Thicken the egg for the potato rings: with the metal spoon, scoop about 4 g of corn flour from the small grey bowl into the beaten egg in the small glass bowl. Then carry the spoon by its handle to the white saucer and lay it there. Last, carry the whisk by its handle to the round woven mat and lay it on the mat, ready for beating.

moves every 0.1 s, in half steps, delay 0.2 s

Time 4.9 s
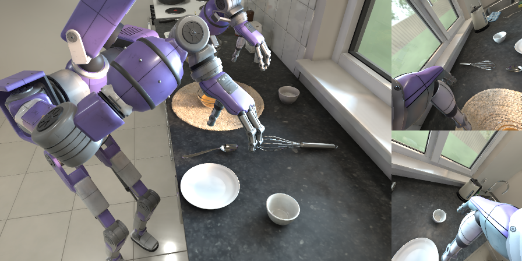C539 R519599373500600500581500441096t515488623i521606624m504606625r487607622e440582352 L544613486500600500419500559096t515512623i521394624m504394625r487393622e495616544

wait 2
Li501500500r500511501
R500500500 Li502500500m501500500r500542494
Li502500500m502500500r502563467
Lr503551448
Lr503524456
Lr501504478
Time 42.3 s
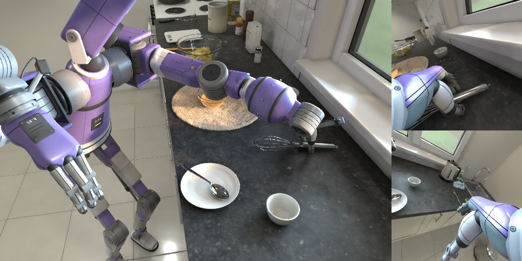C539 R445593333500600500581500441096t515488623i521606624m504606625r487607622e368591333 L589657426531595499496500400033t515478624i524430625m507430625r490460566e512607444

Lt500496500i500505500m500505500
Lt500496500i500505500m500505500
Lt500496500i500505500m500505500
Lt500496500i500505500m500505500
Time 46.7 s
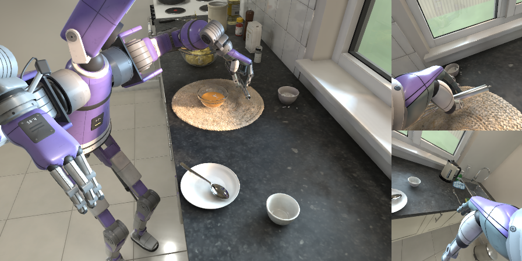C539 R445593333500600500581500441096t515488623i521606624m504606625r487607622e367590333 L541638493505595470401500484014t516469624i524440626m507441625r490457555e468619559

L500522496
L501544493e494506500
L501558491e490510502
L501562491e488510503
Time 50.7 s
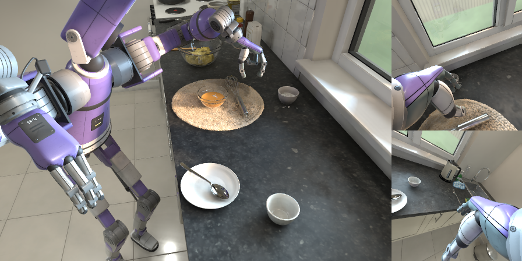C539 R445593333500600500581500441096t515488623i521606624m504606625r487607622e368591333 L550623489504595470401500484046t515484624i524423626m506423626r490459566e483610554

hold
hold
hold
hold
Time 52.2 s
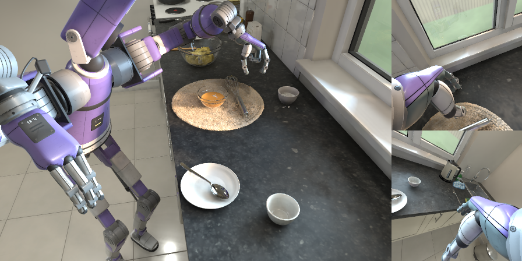C539 R445593333500600500581500441096t515488623i521606624m504606625r487607622e368591333 L551621488505595470401500484046t515484624i524423626m506423626r490459566e483609553

done
